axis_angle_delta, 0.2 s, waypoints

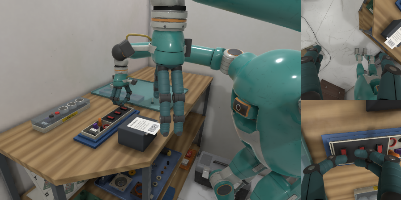R 611 -201 68, -1 11 -99, 60 79 8, 14, tips 0 -16 130, 12 15 131, -12 15 131. L 522 263 288, 0 0 -100, 0 -100 0, 126, tips 0 75 145, 12 -74 147, -12 -74 147. Base. Camera 597 598 462, -13 -90 -42, -99 13 3

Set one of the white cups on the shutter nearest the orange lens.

right position: 0.0 0.0 0.0; rotation: -0.14 0.97 0.20 0.1; gripper: 1.6; thumb: 0.0 -0.3 0.3; index: 0.0 0.3 0.3; middle: 0.0 0.4 0.3
left position: 0.0 0.0 0.0
